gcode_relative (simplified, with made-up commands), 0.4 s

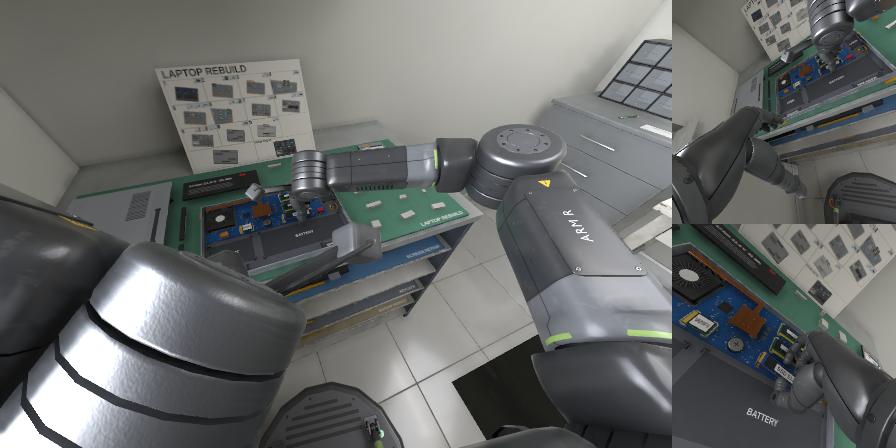R 566 -12 23, 0 0 -100, 99 16 0, 13, tips 18 27 106, 18 65 108, 7 44 64, -10 42 58, -22 41 52. L 259 62 170, 0 0 -100, -90 -43 0, 96, tips 15 12 123, 21 -106 124, 4 -106 125, -13 -107 122, -28 -104 102. Base. Head -11 41. Camera 134 -17 459, 65 -15 -74, -20 -98 2

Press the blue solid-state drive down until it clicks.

T1 G91 G1 X21.2 Y3.6 Z2.3 A0.9 B-6.6 C-0.1 S16.2
T1 M100 (thumb) -1.0 -1.5 0.1
T1 M100 (index) -1.1 2.2 0.2
T1 M100 (middle) 0.0 -0.8 9.5
T1 M100 (ring) 0.1 -0.5 2.8
T1 M100 (little) -0.5 -0.6 3.7
